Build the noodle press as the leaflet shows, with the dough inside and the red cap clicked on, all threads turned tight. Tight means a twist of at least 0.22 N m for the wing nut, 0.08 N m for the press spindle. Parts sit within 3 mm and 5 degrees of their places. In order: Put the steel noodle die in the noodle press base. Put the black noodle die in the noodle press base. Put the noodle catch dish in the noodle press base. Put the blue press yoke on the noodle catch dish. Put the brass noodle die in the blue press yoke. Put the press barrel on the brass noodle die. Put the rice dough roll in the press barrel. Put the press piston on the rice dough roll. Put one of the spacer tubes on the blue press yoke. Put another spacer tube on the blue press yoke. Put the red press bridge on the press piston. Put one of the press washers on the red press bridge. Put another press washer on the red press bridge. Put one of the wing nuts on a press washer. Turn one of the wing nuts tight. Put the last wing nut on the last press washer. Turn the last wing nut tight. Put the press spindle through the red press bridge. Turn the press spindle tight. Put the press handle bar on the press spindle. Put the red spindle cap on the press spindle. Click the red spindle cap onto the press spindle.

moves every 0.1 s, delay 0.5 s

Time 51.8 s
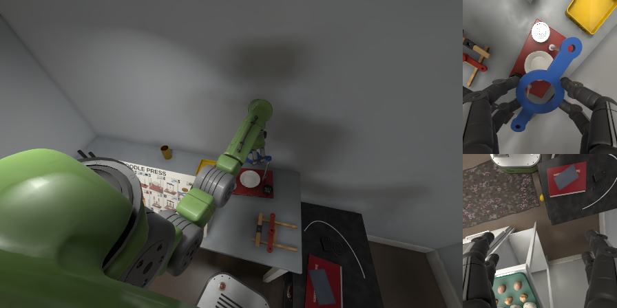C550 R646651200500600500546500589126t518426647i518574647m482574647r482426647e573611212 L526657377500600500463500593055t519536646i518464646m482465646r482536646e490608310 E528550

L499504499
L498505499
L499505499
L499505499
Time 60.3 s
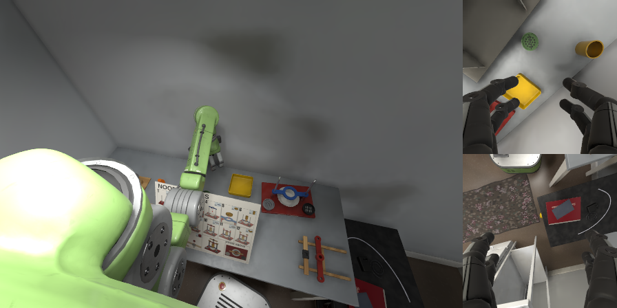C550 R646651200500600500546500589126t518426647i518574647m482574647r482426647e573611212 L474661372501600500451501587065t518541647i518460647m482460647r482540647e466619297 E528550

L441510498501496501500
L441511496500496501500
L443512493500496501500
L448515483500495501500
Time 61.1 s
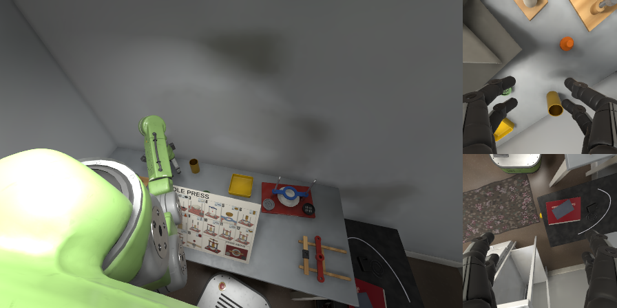C550 R646651201500600500546500589126t518426647i518574647m482574647r482426647e573611212 L425670369501600499441501581070t518543647i518457646m482457647r482543647e449623298 E528550

L473519451500496501500
L476520449500496500500
L477520448500496500500
L478519448499496501500
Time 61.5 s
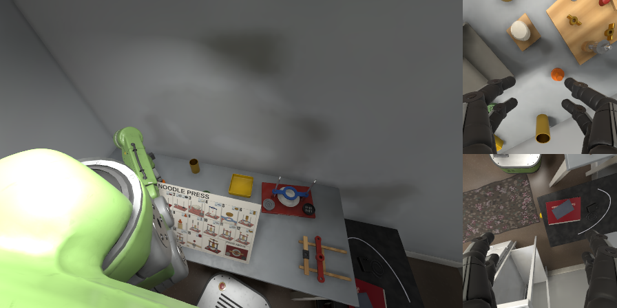C550 R646650200500600500546500589126t518426647i518574647m482574647r482426647e573610212 L406677356501600500436500577070t518543647i518457646m482457647r482543647e445628290 E528550

L478520449499496501500
L481520457500496501500
L486521468
L492521482499499500500
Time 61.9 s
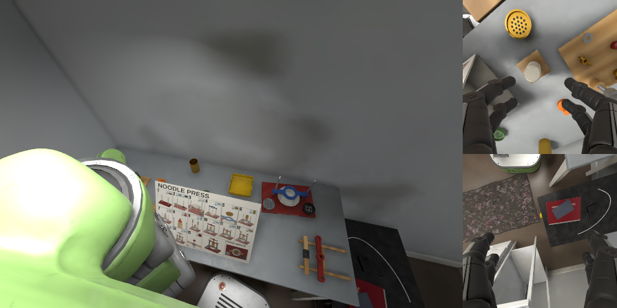C550 R646650201500600500546500589126t518426647i518574647m482574647r482426647e573610212 L395685336501600501431500573070t518543647i518457646m482457647r482543647e447633279 E528550

L497519494
L499511500
L501504500500500501500
L500500500
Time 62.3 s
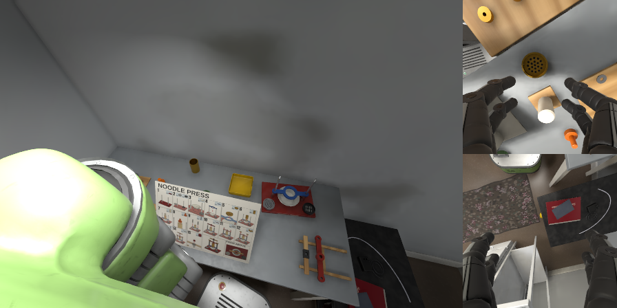C550 R646650201500600500546500589126t518426647i518574647m482574647r482426647e573610212 L386694317500600501427500569070t518543647i518457646m482457647r482543647e449636272 E528550

hold
L500500500t500497500i500503500m500503500r500497500
L501507499t500495500i500505500m500505500r500495500
L502515499t500495500i500505500m500505500r500495500
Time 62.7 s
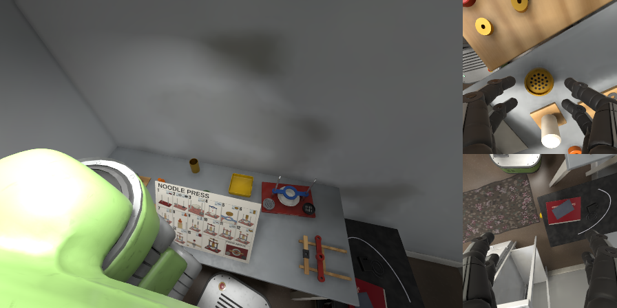C550 R646650201500600500546500589126t518426647i518574647m482574647r482426647e573610212 L385700314501600500427500569070t518543647i518457646m482457647r482543647e449637271 E528550

L502520499t500495500i500505500m500505500r500495500
L501520500t500495500i500505500m500505500r500495500
L500516500t500495500i500505500m500505500r500495500
L499510499t500495500i500505500m500505500r500495500
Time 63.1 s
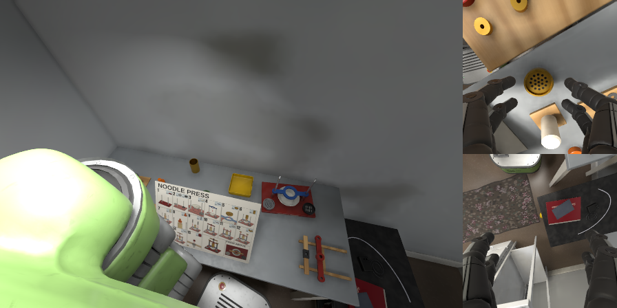C550 R646650201500600500546500589126t518426647i518574647m482574647r482426647e573610212 L385701314500600500427500569068t518541647i518458646m482459647r482542647e449638271 E528550

L500505499t500495500i500505500m500505500r500495500
Lt500495500i500505500m500505500r500495500
Lt500495500i500505500m500505500r500495500
Lt500501500i500505500m500501500r500499500
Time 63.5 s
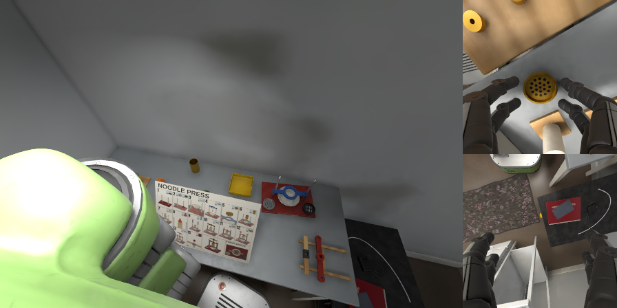C550 R646650201500600500546500589126t518426647i518574647m482574647r482426647e573610212 L386709314500600500427500569055t518535647i518464646m482465647r482536647e449639271 E528550

Lt500493498i500509498m500510498r500491498
Lt500486495i500519494m500520494r500480494
L500495500t500479493i500526490m500528490r500472490
L500489500t500481494i500526491m500527491
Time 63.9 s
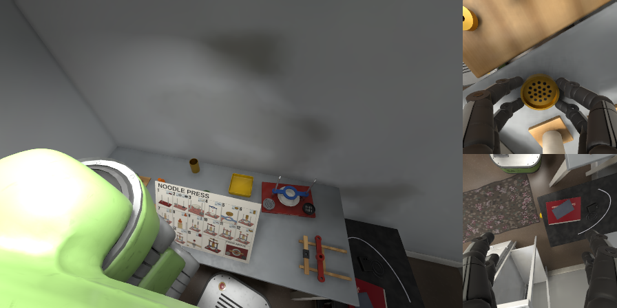C550 R646650201500600500546500589126t518426647i518574647m482574647r482426647e573610212 L386710314500600500427500568045t518530647i518469647m482469647r482531647e449639271 E528550

L500478501i500525492
L502469504
L505459513
L510456524500501500500
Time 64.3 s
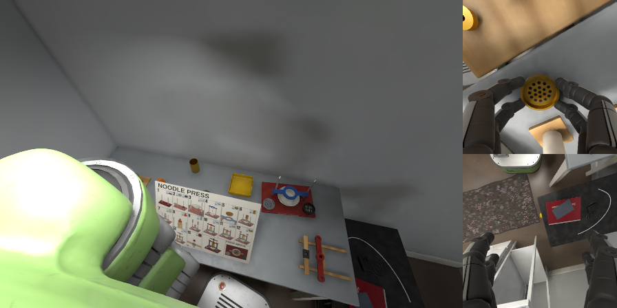C550 R646650201500600500546500589126t518426647i518574647m482574647r482426647e573610212 L386710313500600500427500569040t519528646i518472646m482471646r482529646e450639271 E528550

L515460538
L519469548500502499500
L521474554500503499500
L522477555
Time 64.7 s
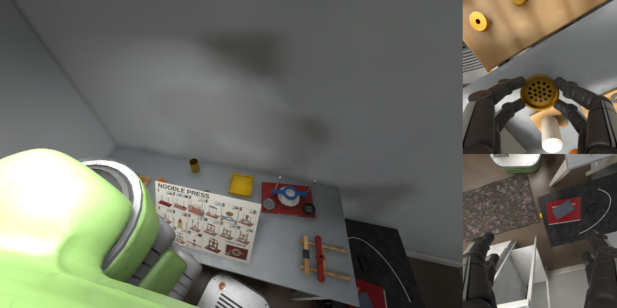C550 R646650201500600500546500589126t518426647i518574647m482574647r482426647e573610212 L387698316500600500427500568040t519528646i518472646m482472646r482529646e450637272 E528550

L524478554500502499500
L527478551500503499500
L533478547501503499500
L539478542501503500500
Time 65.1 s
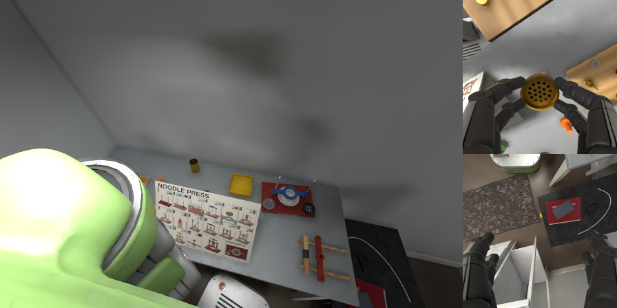C550 R646650201500600500546500589126t518426647i518574647m482574647r482426647e573610212 L394684334499600500429500570040t519528646i518472646m482472646r482528646e447632279 E528550

L546479534501503500500
L551479527501503500500
L555481519501502499500
L558483514500502499500
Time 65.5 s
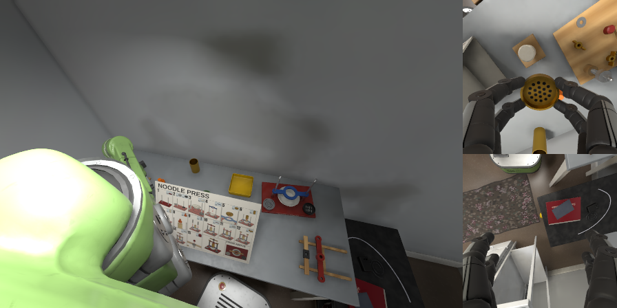C550 R646650201500600500546500589126t518426647i518574647m482574647r482426647e573610212 L406676356500600499432500573040t519528646i518472646m482472646r482528646e446626291 E528550

L559485507500503499500
L559486503500503499500
L560488497500503499500
L561489494
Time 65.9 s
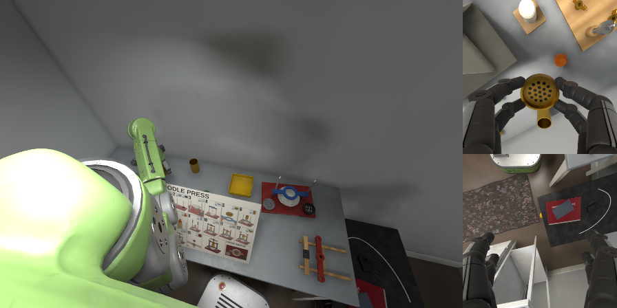C550 R646650200500600500546500589126t518426647i518574647m482574647r482426647e573610212 L426668368499600500435499576040t519528646i518472646m482472646r482528646e451621297 E528550

L561489492500502499500
L560489492500502499500
L560490491500503499500i501525492m501526491r501474492
L560490491
